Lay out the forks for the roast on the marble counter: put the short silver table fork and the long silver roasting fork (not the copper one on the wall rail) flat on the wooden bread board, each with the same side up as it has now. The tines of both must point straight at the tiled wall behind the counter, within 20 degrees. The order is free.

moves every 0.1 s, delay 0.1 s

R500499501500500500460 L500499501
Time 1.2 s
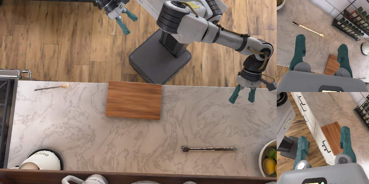C580 R496709351566556450468461414072e508647432 L601711277492561421404474490072e530670341

R495500499500502500460
R487502495501506499460
R474505490503511498500
R463509486504515497500 L500499502
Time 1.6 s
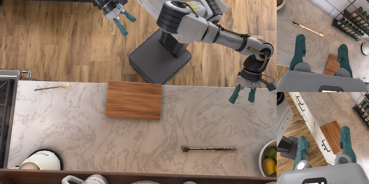C580 R493709349565556448464462415069e507647431 L601711277492561421404474490072e530670341

R456512483505519497470
R455513482505520497500
R455514482505520497500
R455515483505520497500
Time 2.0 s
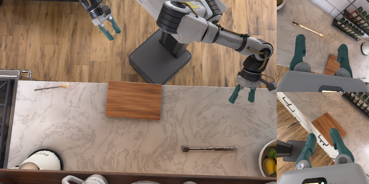C580 R479713343555557439446469422030e500648425 L601711277492561421404474490072e530670341

R455516484505520497500
R455516484505520497500
R455516484505520497500
R455517483505520497500
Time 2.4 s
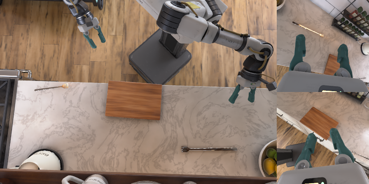C580 R460720335540560431425478438030e492651418 L601711277492561421404474490072e530670341

R456518483505520497500
R456518484505520497500
R456519484505521497500
R457519484505520497500
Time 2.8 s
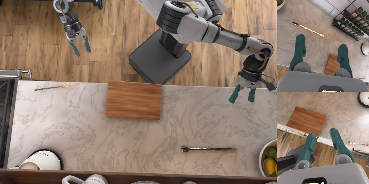C580 R443728328524564427410486458030e485656411 L601711277492561421404474490072e530670341

R457520484505520497500
R457521485505520497500
R457522485505521497500
R458524484505521497500
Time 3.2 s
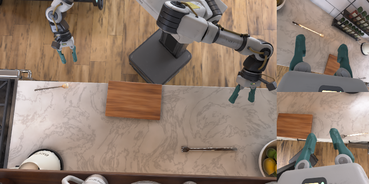C580 R427736321509569428402492481030e478664403 L601711277492561421404474490072e530670341

R459524484505520497500
R461526484505520497500
R462528485505520498500
R465531486505520498500
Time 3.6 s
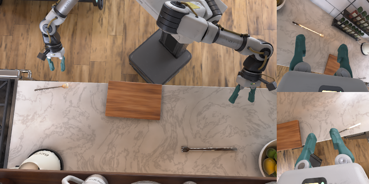C580 R411746314494574433400498506030e473675394 L601711277492561421404474490072e530670341

R469532487505519498500
R476531488505517498500
R484527491503514498500
R491521494502511499500
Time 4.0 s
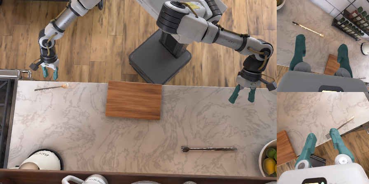C580 R400758309482579441404500529030e470691386 L601711277492561421404474490072e531670341

R496513498501507500500
hold
R501501501500501500500
hold
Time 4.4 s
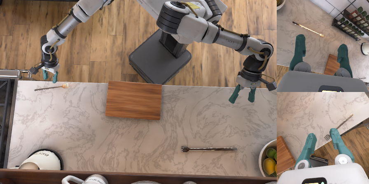C580 R398763308478580444407500537030e469699383 L601711277492561421404474490072e531670341

hold
L500500501
R500502501e499505501 L501503501e499504500
R501508502e499511501 L501509501e499510500
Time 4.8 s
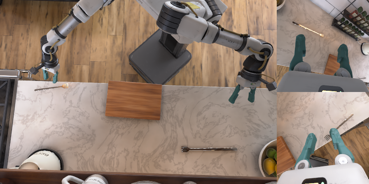C580 R398763307478580444407500537030e469699383 L601711277492561421404474490072e531670341

R501516502e499519500 L501516502e499518500
R501522502e499524500 L500522502e499523500
R500528501e498529500 L500527501e499524500
R500528501e498528500 L500528501e500524500
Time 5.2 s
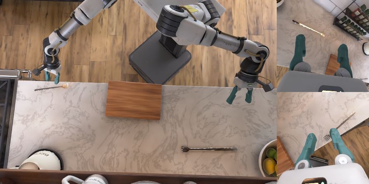C580 R398770307478580444407500537030e469704383 L601718277492561421404474490072e531675341

R500525501e499527500 L501526501e500524500
R501521502e500525500 L501522502e499524500
R501521502e500525500 L501522502e499524500
R501522502e500525500 L500522502e499524500
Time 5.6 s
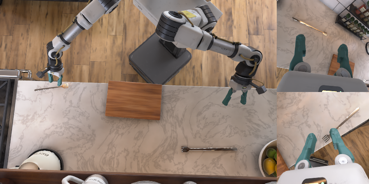C580 R398780307478580444407500537030e469714383 L601728277492561421404474490072e531684341

R500522501e499525500 L500521501e499524500
R500521501e499524500 L500521501e499523500
R501521501e499524500 L501521501e500522500
R501521502e500523500 L501521502e500523501
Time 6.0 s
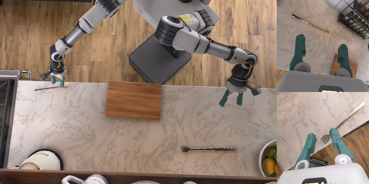C580 R398789307478580444407500537030e469723383 L601737277492561421404474490072e531693341

R501522502e500525500 L501522502e499524501
R500522502e500525500 L500522502e499525501
R501522501e500526500 L500523501e499524500
R501519501e500523500 L500519501e499524500
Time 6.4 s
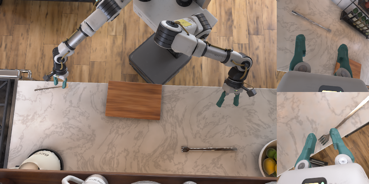C580 R398798308478580444407500537030e469732383 L601746277492561421404474490072e531702341

R501514501e500520500 L501514501e499522501
L501507501e499514501
hold
hold
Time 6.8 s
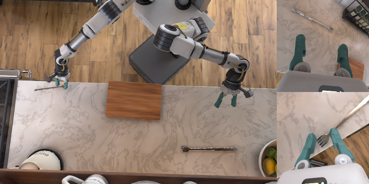C580 R398803307478580444407500537030e469739383 L601751277492561421404474490072e531710341

hold
hold
hold
R501501502500500500470
R501503503 L500499502
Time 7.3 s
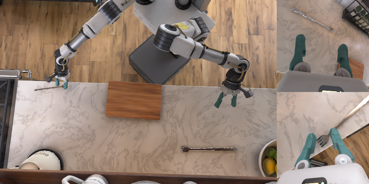C580 R398803307478580444407500537030e469739383 L601751277492561421404474490072e531710341

R502504503
R502505503
R502505503
R502505503
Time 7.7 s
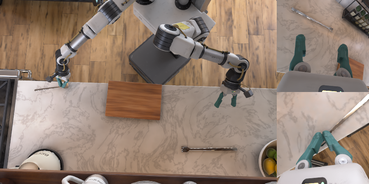C580 R399805308478580444407500537000e469739383 L601751277492561421404474490072e531710341

R501505502
R501505502
R500506501
R500506502
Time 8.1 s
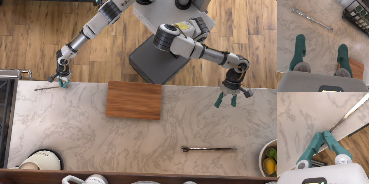C580 R399807308478580444407500537000e469739383 L601751277492561421404474490072e531710341

R501506501
R501505501
R501505501
R501499501
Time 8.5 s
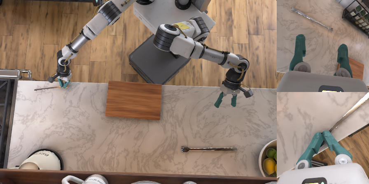C580 R399809308478580444407500537000e469740383 L601751277492561421404474490072e531710341

hold
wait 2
R500499502
hold
hold
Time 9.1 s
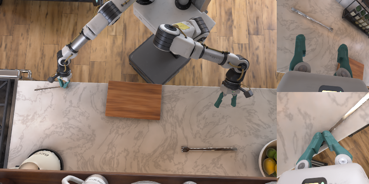C580 R399809308478580444407500537000e469740383 L601751277492561421404474490072e531710341

R501500501
R503501501
R509501501500501500500
R517501501500503500500
R527501500500506500500
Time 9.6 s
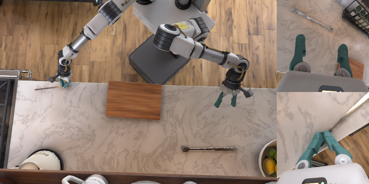C580 R400809309477580444407500538000e469739383 L601751277492561421404474490072e531710341

R533501500500507500500
R537501500500507500500
R538501500501508499500
R537501500501508499500
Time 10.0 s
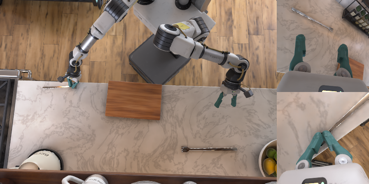C580 R412809308472579446411500546000e477729381 L601751277492561421404474490072e530710341

R537501500501508499500
R537501500500507500500
R537501499500508500500
R537501498500508500500
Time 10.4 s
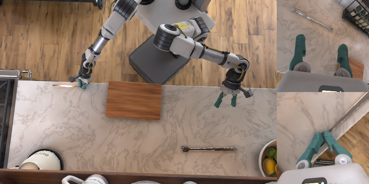C580 R426809308467579449416500555000e488723380 L601751277492561421404474490072e530710341

R537501497500508499500
R537501495500508499500
R535501491501508500500
R530501484501508500500
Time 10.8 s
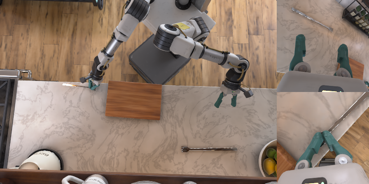C580 R440809307462580453423500563000e501720377 L601751277492561421404474490072e530710341

R523501476500507500500
R511501470500507500500
R502501467500507500500
R496501469500507500500
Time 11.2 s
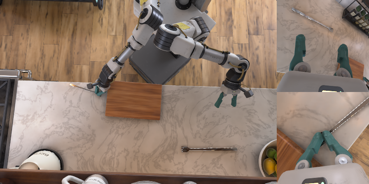C580 R447809298457580458429499571000e516730372 L601751277492561421404474490072e530710341

R495501474499506500500
R495501481499504500500
R494498488499503500500
R492491496500500500500
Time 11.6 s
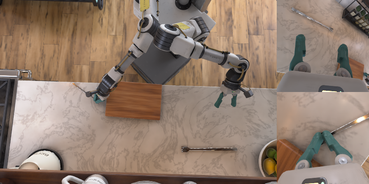C580 R445809289455580461434499575000e515743368 L601751277492561421404474490072e530710341

R485483504500496500524
R472479514501489499500
R460482521502484498500
R453489525502482498500
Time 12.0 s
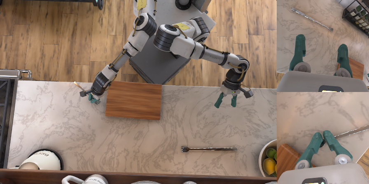C580 R437803290458581458428499570011e510740369 L601751277492561421404474490072e530710341

R452495524502482498500
R456500522502483498500
R463502519502485498500
R474505515501489499500
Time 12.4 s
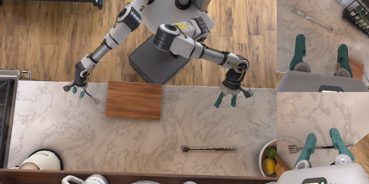C580 R420802298471583453414499552030e492735373 L601751277492561421404474490072e530710341

R483505511500492499500
R492503506
hold
hold
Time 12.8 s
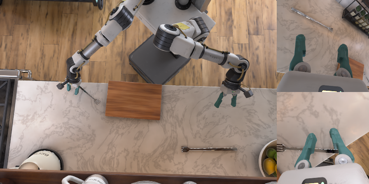C580 R414804301476584451410500543030e483737375 L601751277492561421404474490072e531710341

hold
hold
R500499502
hold
R501498502
R501498502
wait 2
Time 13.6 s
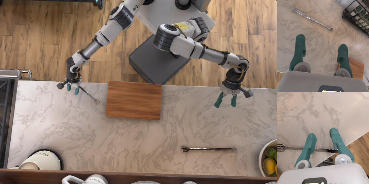C580 R414804301476584451410500544030e483736375 L601751277492561421404474490072e531710341

R501499503501496500500
R503499506501491500500
R505497509502485500500
R506496511503482500500
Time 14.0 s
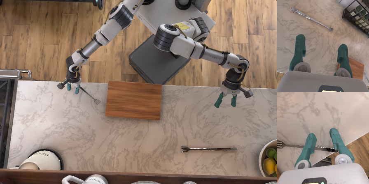C580 R414804302480584450407500537030e483736376 L601751277492561421404474490072e531710341

R507496512503479500500e487494509
R506496513503479500500
R507496513503478499500
R507497512503479499500
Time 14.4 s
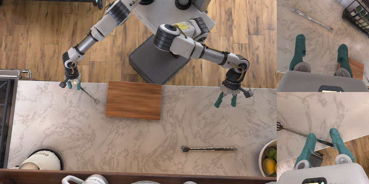C580 R417803306493586450401498511030e479733379 L601751277492561421404474490072e531710341

R506500510503481499500
R505504508503483499500
R504505505502486499500
R502505503501490500500
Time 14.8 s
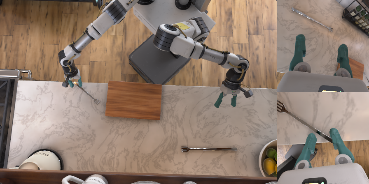C580 R419803309506588453401499486030e475734381 L601751277492561421404474490072e531710341

hold
hold
R501499502
hold
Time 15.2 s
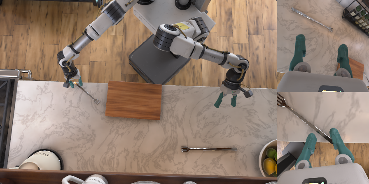C580 R419804310509589454402499479030e473736381 L601751277492561421404474490072e531710341

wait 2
R500500501500500500470
R500502501
R500505500501500499500
R500506500
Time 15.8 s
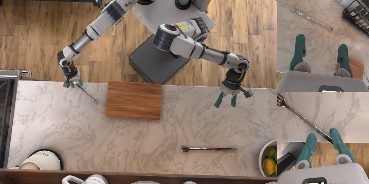C580 R419805310509589455402499479026e473736381 L601751277492561421404474490072e530710341

R500506500
R500505501
R500505501
R500505502
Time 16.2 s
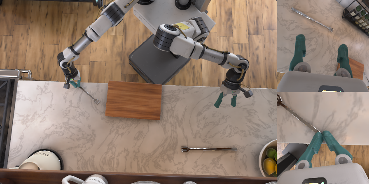C580 R419807309510589455402501479000e472739381 L601751277492561421404474490072e531710341

R501505501
R501505501
R501499501
hold
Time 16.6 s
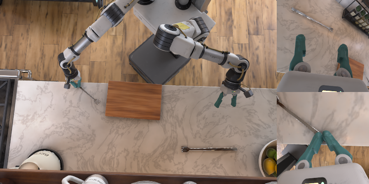C580 R419809309509589455402500480000e472740381 L601751277492561421404474490072e531710341

hold
hold
hold
hold
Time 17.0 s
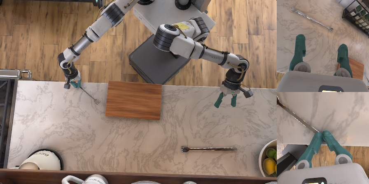C580 R419809309510589455402500480000e472740381 L601751277492561421404474490072e530710341

R501500502
R501501503
R504501508
R507501514
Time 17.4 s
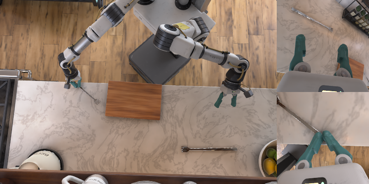C580 R419809309510589455402500480000e472740381 L601751277492561421404474490072e531710341

R510501519
R510501520
R510501519
R510500519
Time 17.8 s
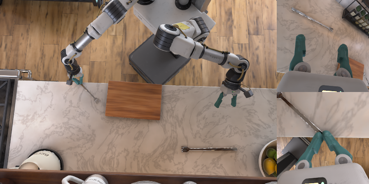C580 R422809315509589455402500480000e475732381 L601751277492561421404474490072e530710341

R506495515500497500500
R502490511500494500527
R499490508500492500500
R499493508500491500500
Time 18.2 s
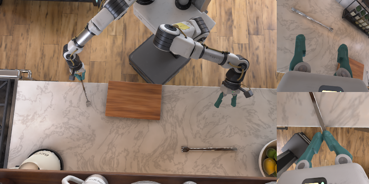C580 R424808320511589455403500476000e477727383 L601751277492561421404474490072e530710341

R499495508500490500500
R499497508500490500500
R500498506500493500500
R500499504
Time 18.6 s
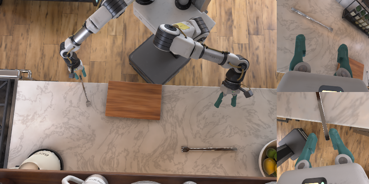C580 R423806323516589457407500464027e475726384 L601751277492561421404474490072e530710341

hold
hold
R499500499500502499500
R497502497500504499500
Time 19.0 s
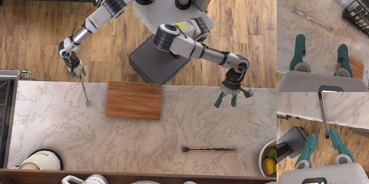C580 R423806323517589457408500462027e475727385 L601751277492561421404474490072e530710341

R496505496500505500500
R496508496500505500500
R498511498500504500500
R500511500
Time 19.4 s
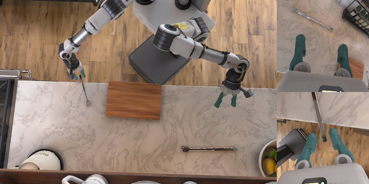C580 R422808322516589457406500467027e474729384 L601751277492561421404474490072e530710341

R501507501
hold
hold
R500499501500500500473
hold
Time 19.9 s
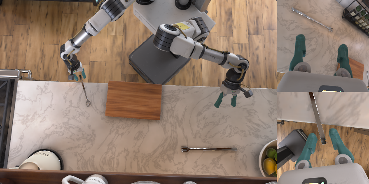C580 R422811321515589456405501469027e474731383 L601751277492561421404474490072e531710341

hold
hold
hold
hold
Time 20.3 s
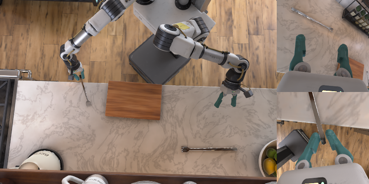C580 R422811321515589457405501469013e473731383 L601751277492561421404474490072e530710341

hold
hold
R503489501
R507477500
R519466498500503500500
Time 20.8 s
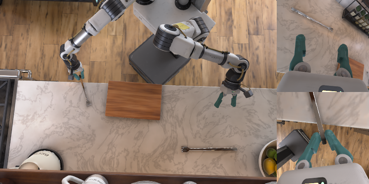C580 R422809321515589456405500469009e474730383 L601751277492561421404474490072e530710341

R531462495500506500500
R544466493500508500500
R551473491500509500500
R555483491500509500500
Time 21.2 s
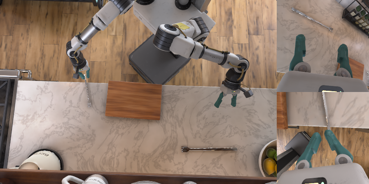C580 R435796319511589455403500476001e484717385 L601751277492561421404474490072e530710341

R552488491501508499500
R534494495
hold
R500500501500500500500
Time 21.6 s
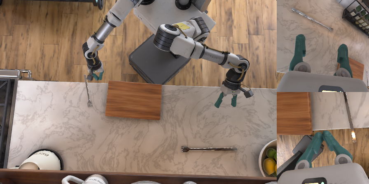C580 R451792316507589455401500485000e497708387 L601751277492561421404474490072e530710341

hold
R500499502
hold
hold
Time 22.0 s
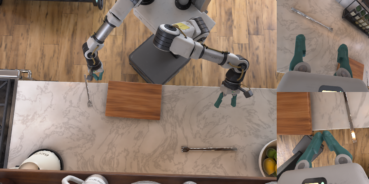C580 R451792317507589455401501485000e497708387 L601751277492561421404474490072e530710341

R500499501
hold
R499499502500500500527
R493500504
R485501506500499500500
R473504510500498500500
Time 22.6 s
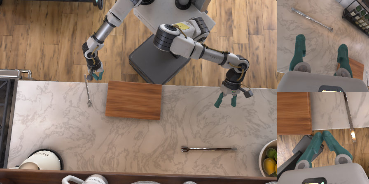C580 R450792317507589455401501485004e497708387 L601751277492561421404474490072e530710341

R464506513499497500500
R459509514499497500500
R460513514499497500500
R467519511500497501500
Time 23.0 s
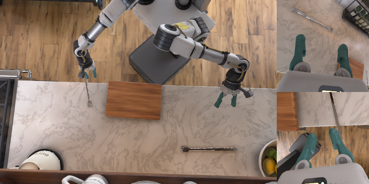C580 R438795320509589455402501481027e489713386 L601751277492561421404474490072e530710341

R477523506
R488522502499498501500
R495518500
R499510500
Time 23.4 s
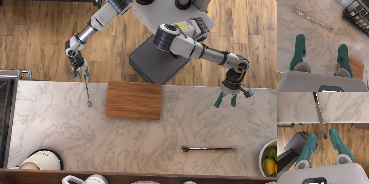C580 R428803323510589455402500478027e481720384 L601751277492561421404474490072e531710341

R501503500500500500500
hold
hold
hold
